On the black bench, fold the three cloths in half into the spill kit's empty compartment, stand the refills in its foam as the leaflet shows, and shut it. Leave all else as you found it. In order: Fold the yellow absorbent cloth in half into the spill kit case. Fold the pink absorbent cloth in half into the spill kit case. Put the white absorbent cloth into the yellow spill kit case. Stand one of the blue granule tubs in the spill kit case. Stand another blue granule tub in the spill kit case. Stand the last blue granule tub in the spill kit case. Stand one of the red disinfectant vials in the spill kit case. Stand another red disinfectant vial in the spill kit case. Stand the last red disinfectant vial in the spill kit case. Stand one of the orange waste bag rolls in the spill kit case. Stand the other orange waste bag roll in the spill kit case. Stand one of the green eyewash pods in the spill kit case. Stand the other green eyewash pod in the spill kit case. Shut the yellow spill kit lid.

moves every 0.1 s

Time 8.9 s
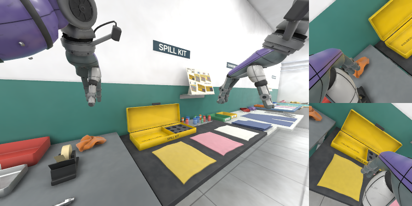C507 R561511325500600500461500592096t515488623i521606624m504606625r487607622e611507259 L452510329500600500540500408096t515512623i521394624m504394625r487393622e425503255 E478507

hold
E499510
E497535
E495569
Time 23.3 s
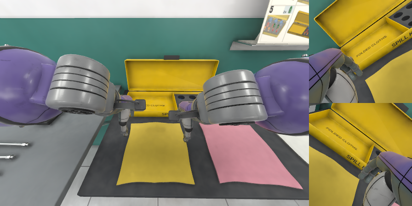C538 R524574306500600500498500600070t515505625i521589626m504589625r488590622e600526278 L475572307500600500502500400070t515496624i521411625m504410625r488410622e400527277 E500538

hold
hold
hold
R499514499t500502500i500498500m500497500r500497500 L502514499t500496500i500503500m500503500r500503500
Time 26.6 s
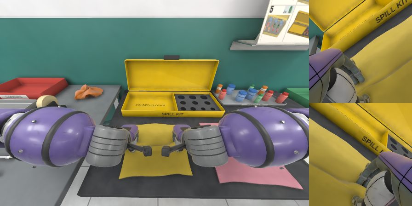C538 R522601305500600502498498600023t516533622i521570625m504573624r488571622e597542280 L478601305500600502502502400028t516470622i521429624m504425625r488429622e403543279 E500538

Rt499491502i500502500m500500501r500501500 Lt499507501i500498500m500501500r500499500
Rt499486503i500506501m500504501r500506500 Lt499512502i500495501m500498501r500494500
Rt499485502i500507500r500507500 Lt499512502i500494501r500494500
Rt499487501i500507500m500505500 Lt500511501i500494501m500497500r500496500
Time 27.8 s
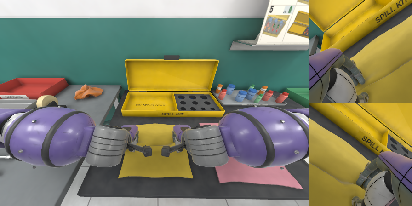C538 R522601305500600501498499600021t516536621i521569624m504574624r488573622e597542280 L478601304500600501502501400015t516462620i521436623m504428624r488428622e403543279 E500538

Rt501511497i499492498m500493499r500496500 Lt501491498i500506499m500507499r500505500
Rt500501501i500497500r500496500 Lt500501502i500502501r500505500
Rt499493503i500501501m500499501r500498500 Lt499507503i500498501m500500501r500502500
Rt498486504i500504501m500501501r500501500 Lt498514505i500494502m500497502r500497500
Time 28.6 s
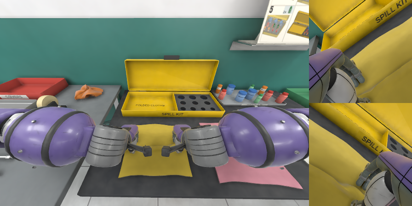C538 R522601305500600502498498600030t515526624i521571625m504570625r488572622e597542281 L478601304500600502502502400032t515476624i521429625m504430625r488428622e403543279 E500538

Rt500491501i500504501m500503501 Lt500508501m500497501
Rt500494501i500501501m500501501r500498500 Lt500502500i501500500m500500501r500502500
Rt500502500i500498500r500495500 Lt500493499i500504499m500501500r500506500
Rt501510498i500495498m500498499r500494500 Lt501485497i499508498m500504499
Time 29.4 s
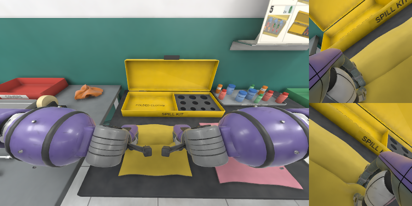C538 R522601305500600501498499600008t516541620i520562624m504566624r488565622e597542280 L478601304500600501502501400002t517456619i520440623m504437623r488436622e403543279 E500538

Rt502517493i500488496m500492498r500497500 Lt500496499i500505499
Rt502516493i500488496m501493498r500497500 Lt500495499i500506499m500503500r500503500
Rt501515494r500497500
Rt502518492i499486495m500493498 Lt501491497i500509498m500504500r500503500
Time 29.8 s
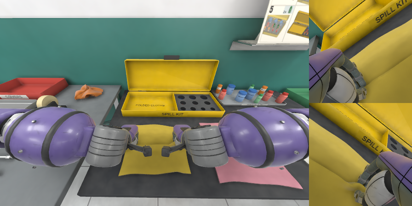C538 R522601305500600501498499600003t517544620i521562624m505562623r488561622e597542281 L478601304500600501502501400001t517456620i521440624m504440623r488440622e403543279 E500538

Ri499485495r500498500 Lt501490496i500510497m500504499
Rt503522488i500481493m500491497r500498500 Lt501485494i499513496m500505499r500503500
Rt504528484i500478491m501489496r500498500 Lt503473485i499521491m500509497
Rt504529483i499477491m501489496r500498500 Lt504471482i499522490m500510496r500502500
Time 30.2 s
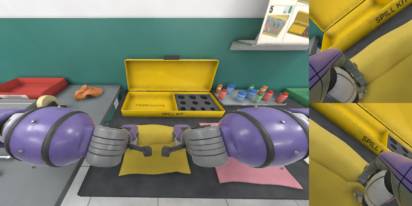C538 R522601305500600502498498600002t518545620i522562624m504561624r488559622e597542281 L478601304500600501502501400000t518454620i523441625m504444623r488443622e403543280 E500538

Rt503529482i498477490 Lt503470481i498523489m501510496r500502500
Rt504530482i498475490m500488496r500498500 Li496524489r500503500
Rt503531481m500488495
Rt501532481m500487495r500498500 Lt503476485i499526488m500509496r500502500
Rt501533480m501486494r500498500 Lr500502500
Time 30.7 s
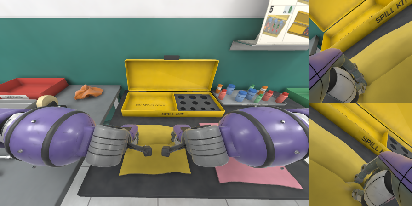C538 R522601305500600502498498600002t521544621i528560625m504560625r488556622e597542281 L478601304500600502502502400000t518448618i521441625m504446623r488446622e403543280 E500538

Ri492476489 Lm500509496
Rr500498500 Lt503475484i499527488m501510496
Rt501534479 Lt503475483i499527487r500501500
R500501500500500500500i497473488 Lt503474483i499528487r500502500
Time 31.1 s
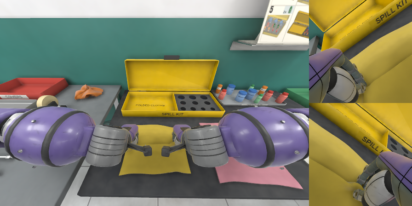C538 R522601305500600502498498600001t519544621i522561625m505559625r488554622e597542281 L478601305500600502502502400000t518448619i521441626m505447624r488448622e403543280 E500538

Rm500487494 Lm500511494
L499502499500500500500t503473482
Li498528486m500511495
Lr500501500
R501500501 L500501500
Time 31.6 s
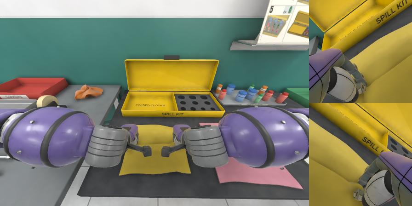C538 R521601305500600502498498600001t518544621i519561626m505559625r488554622e597542281 L478601305500600502502502400000t518448619i521441626m504448624r488449622e403543279 E500538

R501495500 L500496500
R501491500 L500491499i497529486
R501488500 L500488500t503472481
R500487501 L500487500
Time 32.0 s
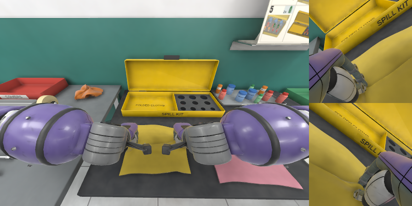C538 R522598305500600502498498600001t518544621i519561626m505559625r488554622e598540280 L478597304500600502502502400000t518449620i522442626m504448624r488450622e403541279 E500538

R500487500 L500488500m501510495
R500489500 L500489500r500501500
R500494500 L500493500m501510494
R500498500
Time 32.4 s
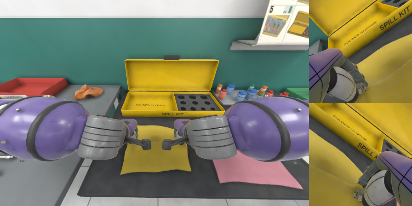C538 R522593305500600502498498600001t518544621i519561626m505559625r488554622e598537280 L478593304500600502502502400000t519449620i522442626m504448624r488450622e402539279 E500538

hold
hold
R500494502 L500494502
R500487503 L500487503
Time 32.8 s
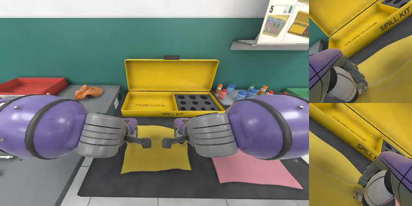C538 R522591305500600502498498600001t518544621i519561626m505559625r488554622e598537280 L478591305500600502502502400000t519449620i522442626m505448624r488451622e402538279 E500538

R500484504 L500484504
R500484504 L500484503
R500485503e502488499 L500485503
R500485503e502486499 L500485504
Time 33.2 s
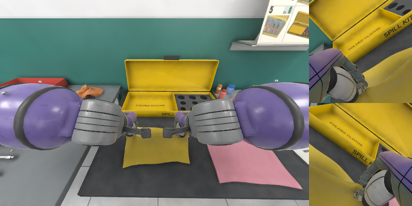C538 R522585307500600502498498600001t518544621i519561626m505559625r488554622e598533280 L478585306500600502502502400000t519449620i522442626m505448624r488451622e402535279 E500538

R500485504e499491500 L499485504
R499484505e500491500 L499484504
R499483504 L499484505
R499483505 L499483505
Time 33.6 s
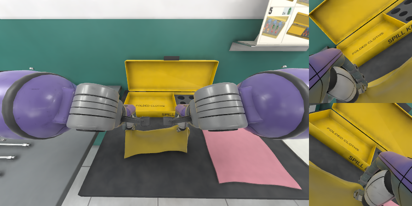C538 R521579309500600502498498600001t518544621i519561626m505559625r488554622e598529280 L477579308500600502502502400000t519449620i522442626m505448624r488451622e402531279 E500538

R499485504 L499485504
R499484505 L499484505
R499484505 L499483505
R499484504 L499484504
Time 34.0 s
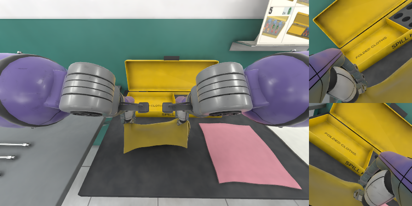C538 R521572311500600502498498600001t518544621i519561626m505559625r488554622e597525280 L477572310500600502502502400000t519449620i522442626m505448624r488451622e402527278 E500538

R499484504 L499484504
R499485504 L498485504
R499491503 L499491503
hold
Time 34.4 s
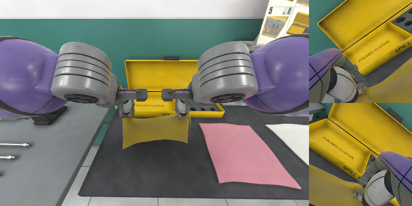C538 R520567312500600502498498600000t518544621i519561626m505559625r488554622e597523280 L477567312500600502502502400000t519449620i522442626m505448624r488451622e401525278 E500538

R500500500
L500500500
hold
hold
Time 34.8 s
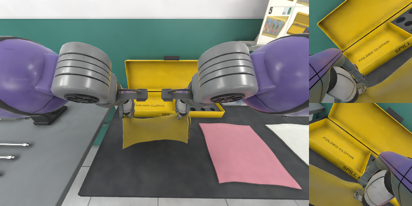C538 R521567312500600502498498600000t518544621i519561626m505559625r488554622e597523280 L477567312500600502502502400000t519449620i522442626m505448624r488451622e401525278 E500538

hold
hold
hold
hold
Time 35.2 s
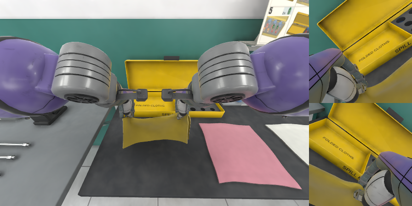C538 R521567312500600502498498600000t518544621i519561626m505559625r488554622e597523280 L477567312500600502502502400000t519449620i522442626m505448624r488451622e401525278 E500538

hold
hold
hold
hold
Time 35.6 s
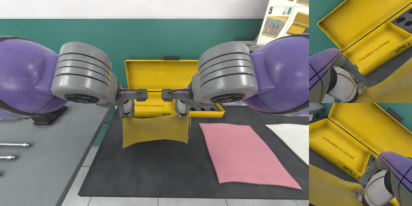C538 R521567312500600502498498600000t518544621i519561626m505559625r488554622e597523280 L477567312500600502502502400000t519449620i522442626m505448624r488451622e401525278 E500538

hold
hold
hold
hold
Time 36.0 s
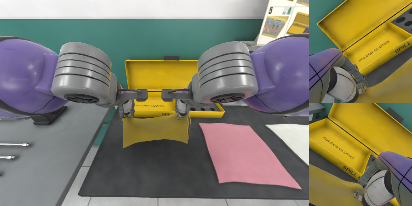C538 R521567312500600502498498600000t518544621i519561626m505559625r488554622e597523280 L477567312500600502502502400000t519449620i522442626m505448624r488451622e401525278 E500538

hold
hold
hold
hold
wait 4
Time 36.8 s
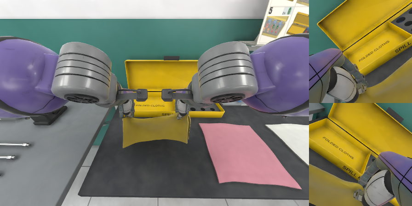C538 R521567312500600502498498600000t518544621i519561626m505559625r488554622e597523280 L477567312500600502502502400000t519449620i522442626m505448624r488451622e401525278 E500538

R499497506 L499496506
R498495512 L498492512
R498494514 L497491515
R498494514 L497491514
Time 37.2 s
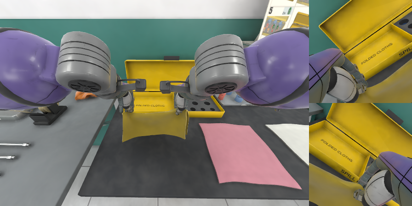C538 R520565317500600501498499600000t518544621i519561626m505559625r488554622e596522281 L476564316500600501502501400000t519449620i522442626m505448624r488451622e401524278 E500538

R497494514 L498491514
R497494513 L498491514
R497494513 L497491514
R498494515500501500500 L497491515
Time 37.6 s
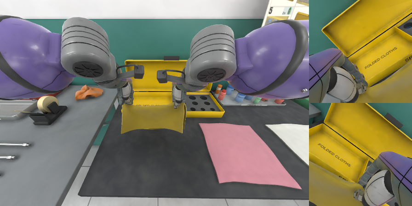C538 R518562323500600501498499600000t518544621i519561626m505559625r488554622e593521282 L474560323500600502502502400000t519449620i522442626m505448624r488451622e402523278 E500538

R498496518 L497494518
R497498522 L498498523501501500500
R497500525 L497500525e503499502
R497501525e492499505 L497500525
